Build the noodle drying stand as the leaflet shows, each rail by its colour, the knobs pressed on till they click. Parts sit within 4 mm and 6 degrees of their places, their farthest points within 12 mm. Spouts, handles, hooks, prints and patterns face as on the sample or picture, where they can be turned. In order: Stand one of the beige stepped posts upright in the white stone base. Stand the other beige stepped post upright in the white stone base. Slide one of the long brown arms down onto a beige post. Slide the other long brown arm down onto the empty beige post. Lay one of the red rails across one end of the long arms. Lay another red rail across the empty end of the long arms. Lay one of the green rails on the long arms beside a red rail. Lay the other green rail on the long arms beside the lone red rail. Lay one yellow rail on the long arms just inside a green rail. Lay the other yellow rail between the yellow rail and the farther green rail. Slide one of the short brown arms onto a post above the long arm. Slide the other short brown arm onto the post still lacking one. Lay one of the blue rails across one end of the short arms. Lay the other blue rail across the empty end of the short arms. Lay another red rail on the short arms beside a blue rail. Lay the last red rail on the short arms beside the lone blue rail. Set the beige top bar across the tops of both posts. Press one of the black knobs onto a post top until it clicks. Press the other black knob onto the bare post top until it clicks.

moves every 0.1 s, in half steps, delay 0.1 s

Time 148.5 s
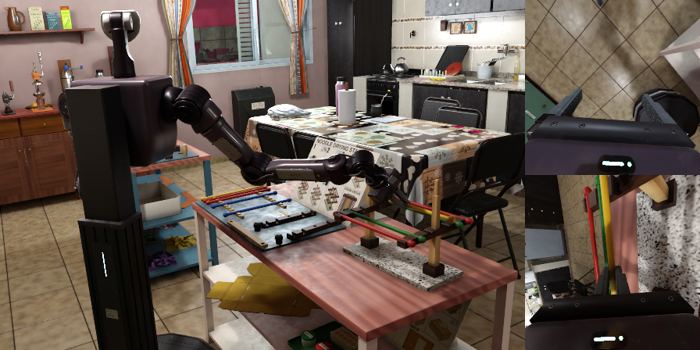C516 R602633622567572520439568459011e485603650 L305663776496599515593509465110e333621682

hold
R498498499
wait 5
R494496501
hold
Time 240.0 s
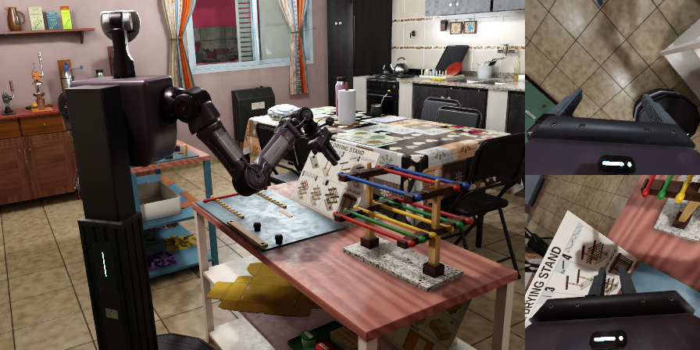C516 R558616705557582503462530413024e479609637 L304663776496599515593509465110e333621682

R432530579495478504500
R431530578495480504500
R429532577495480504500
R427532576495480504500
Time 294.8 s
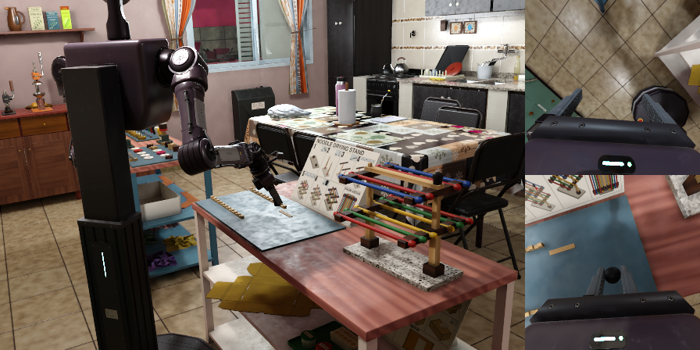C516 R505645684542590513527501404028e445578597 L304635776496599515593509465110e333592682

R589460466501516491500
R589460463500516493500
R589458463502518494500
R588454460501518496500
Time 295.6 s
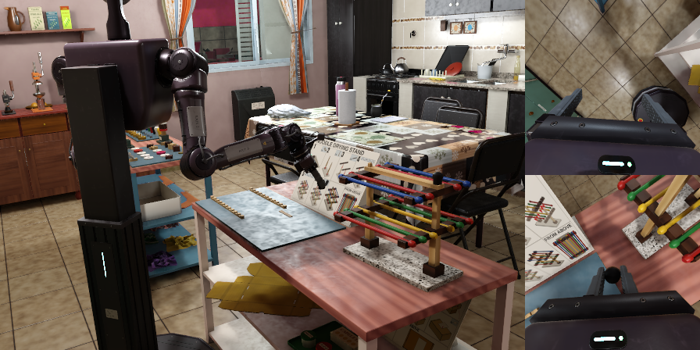C516 R544625668551586501501501400028e442587614 L304634776496599515593509465110e333592682

R574442453499520502500
R570440452499520504500
R568438448499518504500
R562438446501518506500
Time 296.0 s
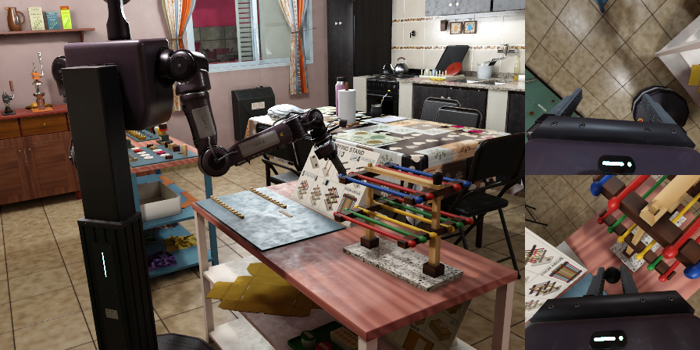C516 R561613657548587494486501401028e453589626 L304634776496599515593509465110e333592682

R558436444501520508500
R553438444503518510500
R543446447502516511500
R531458458500514510500
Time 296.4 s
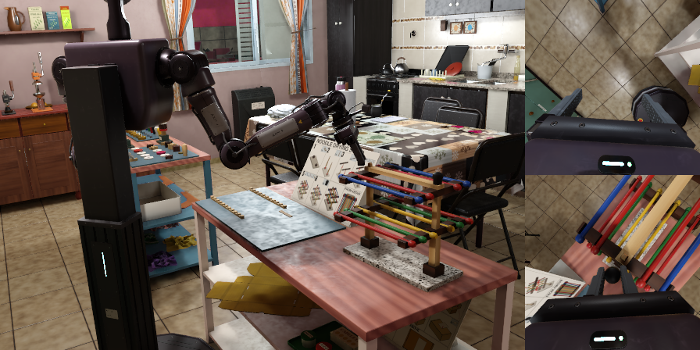C516 R574600645541591489472501404028e468585634 L305634776496599515593509465110e333592682

R518470469501510506500
R508482479502506504500
R504490488
R502494494
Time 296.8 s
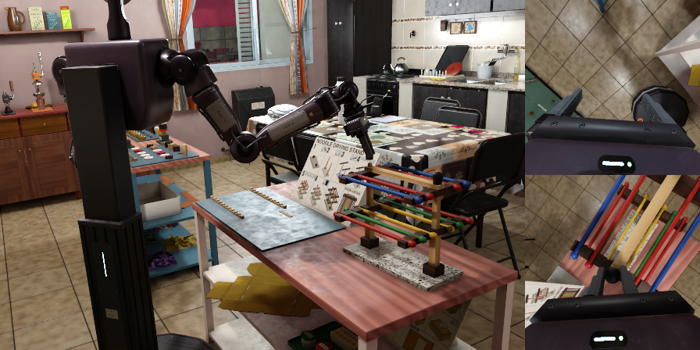C516 R578594639535593487466500406028e478581635 L304634776496599515593509465110e333592682

hold
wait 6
R496496499
hold
R496496499
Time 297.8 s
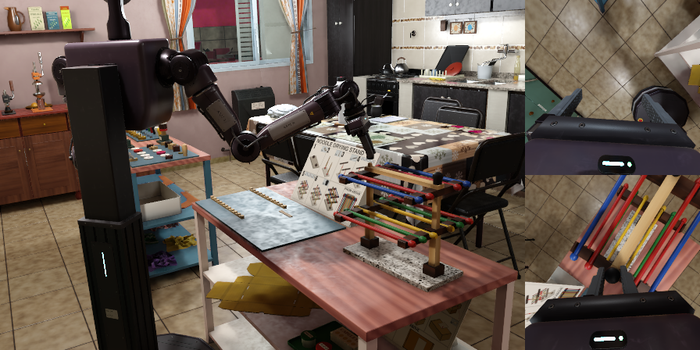C516 R578594639535593487466500406028e478580635 L305634776496599515593509465110e333592682

R496498499
hold
R497500498499500502500
R497508498497500500500
R498516496494500501500
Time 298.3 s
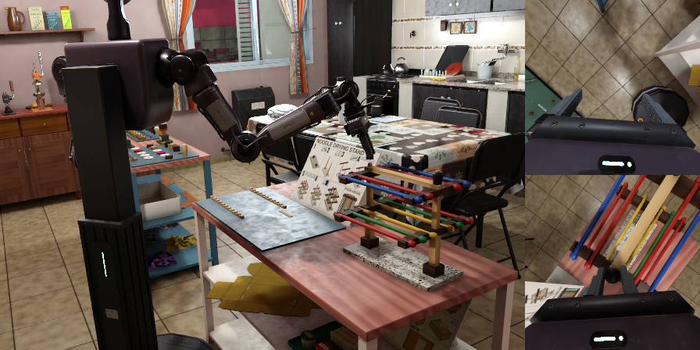C516 R578595639535593487466499406028e478580635 L304634776496599515593509465110e333592682

R498520496
R498516499
R497510500
hold
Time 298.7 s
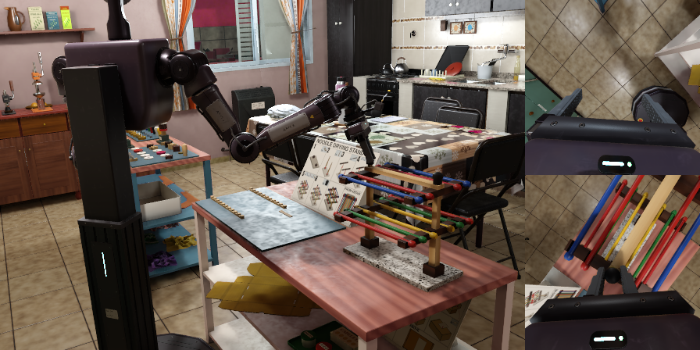C516 R578599639534593485466497406028e477581633 L305634776496599515593509465110e333592682

hold
R498504499501500498500
R498512499
R498516499
R497518498
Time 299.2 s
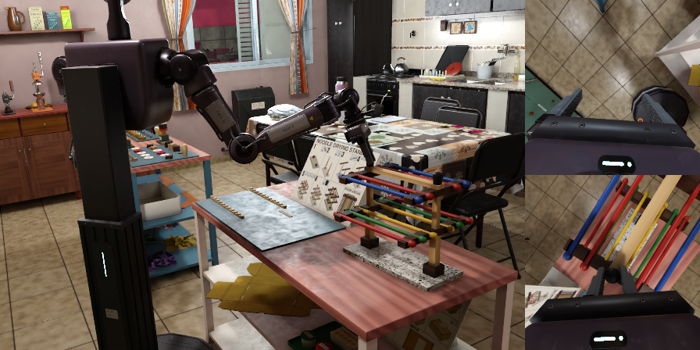C516 R578600639535592485466498406028e476581633 L304634776496599515593509465110e333592682

R497526498
R498532499
R498532499
hold
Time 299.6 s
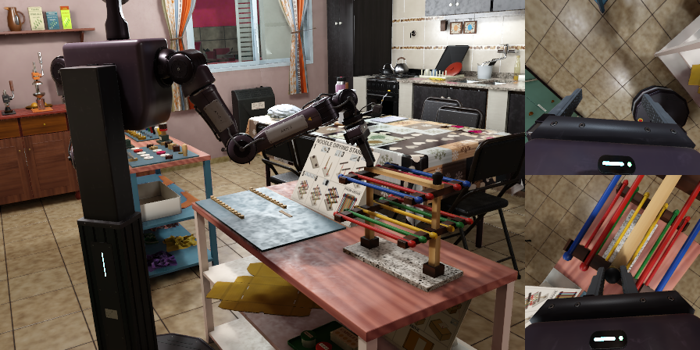C516 R578601639537592485466499406028e475581632 L304635776497599515593508465110e333592682

hold
R500514497501500506500
R500500497
R500492497
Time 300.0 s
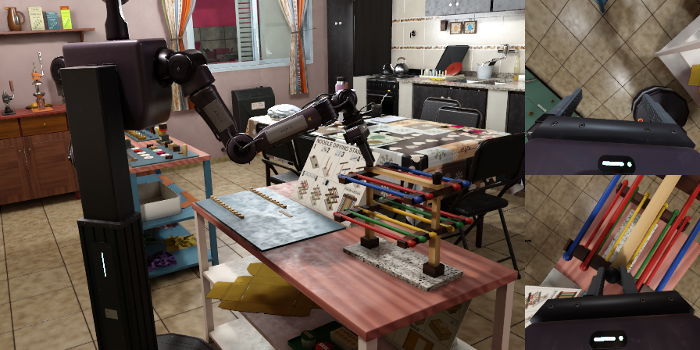C516 R578601639536592485466498406028e475582632 L304635776497599515593508465110e333592682

R498488496
hold
hold
R496490499
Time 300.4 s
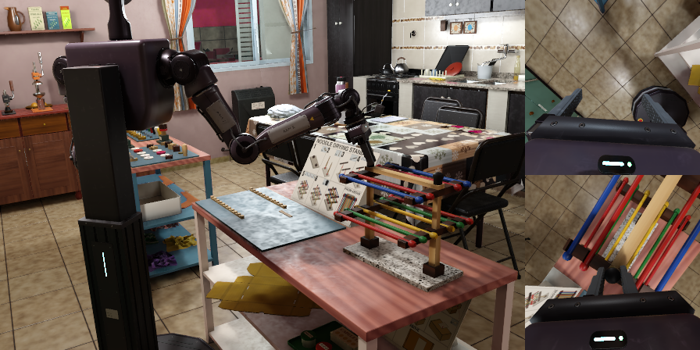C516 R579601639534593486466498406028e476581633 L305634776496599515593509465110e333592682

hold
hold
R496500499500500497500
R494504501499500494500
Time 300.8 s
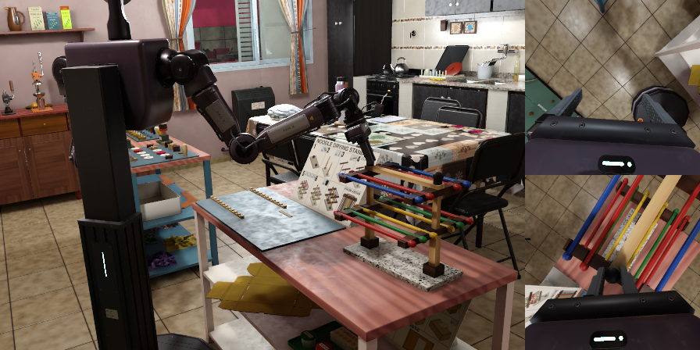C516 R578600639535593486466498406028e476581633 L305634776496599515593509465110e333592682

R494502501498500496500
hold
hold
hold
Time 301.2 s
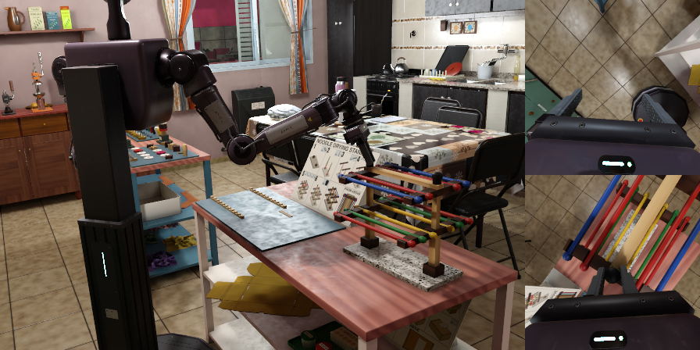C516 R578601639537592485466498406028e475582632 L304634776496599515593509465110e333592682

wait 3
R497500498
hold
hold
R497500500500500500540
R498500499500500500540
R497500498500500500540
R497500498500500500540
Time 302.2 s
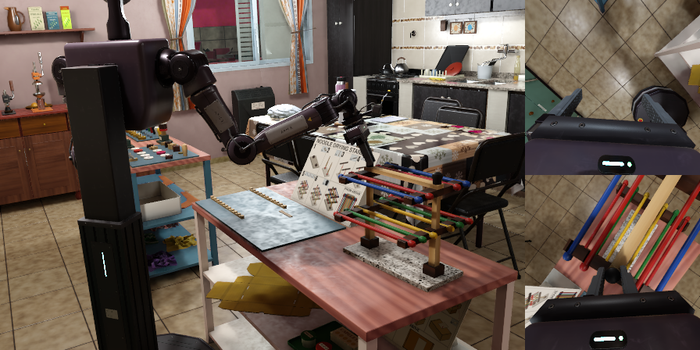C516 R578601639537592485466498406028e475582632 L304634776496599515593509465110e333592682

R498500499500500500537
hold
hold
hold
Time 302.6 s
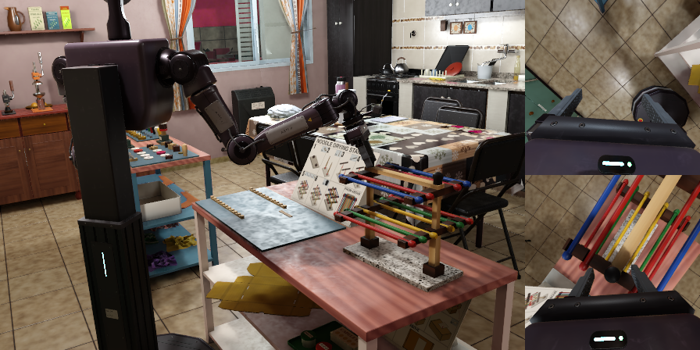C516 R578601639537592485466498406069e475582632 L305634776496599515593509465110e333592682

R496494499
R496480499
R498466499
R499456502
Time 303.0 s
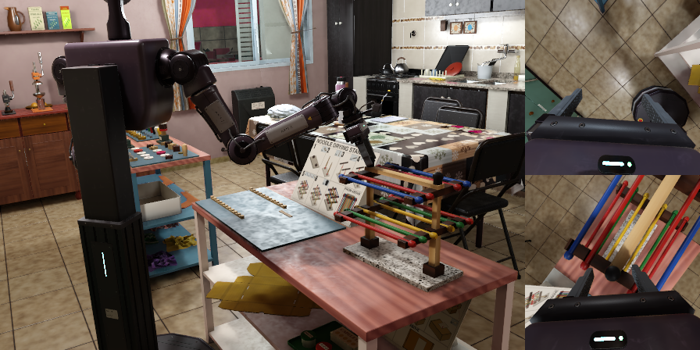C516 R578599639537592485466498406070e475582632 L305634776496599515593509465110e333592682

R495454511498500499500
R488462536495500496500
R484472563490500493500
R481474580487500491500
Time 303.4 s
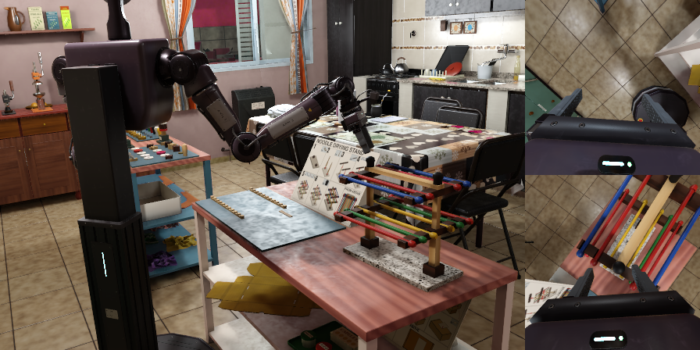C516 R577590645539591482466496406070e477580633 L305634776496599515593509465110e333592682

R480474589485500489500e521484491
R481476587485500489500e527480497
R482478579487500491500e530478502
R485484558492500494500
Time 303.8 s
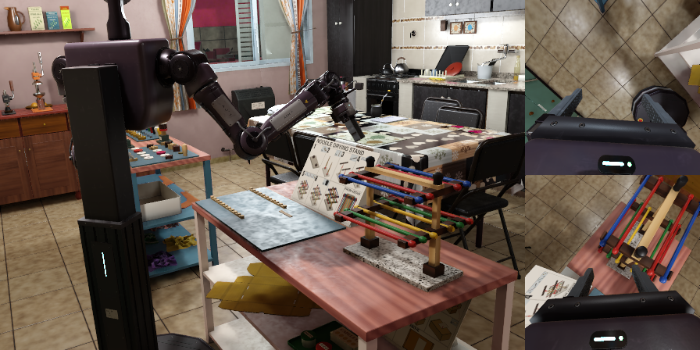C516 R573585664546585472465488407070e482577630 L304634776496599515593509465110e333592682

R487488538495500496500
R493492520
hold
hold
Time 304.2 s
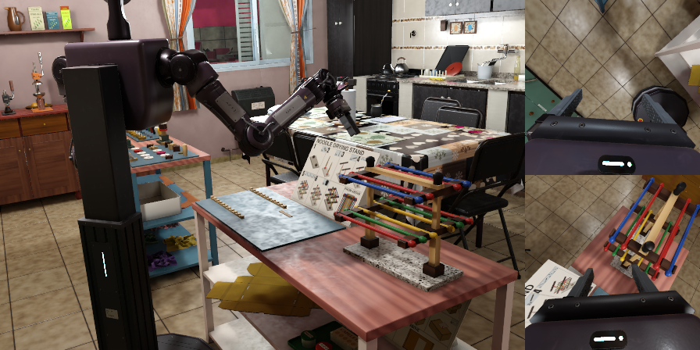C516 R571583672547582469464486408070e485574632 L304634776496599515593509465110e333592682

hold
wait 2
R497496498
hold
hold
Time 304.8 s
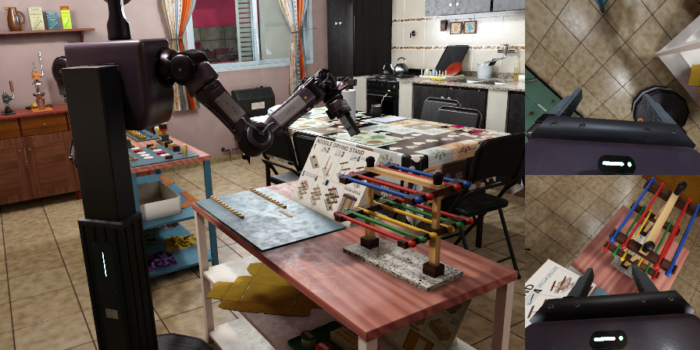C516 R571583672547582469464486408070e485574632 L305634776496599515593509465110e333592682

hold
hold
hold
hold
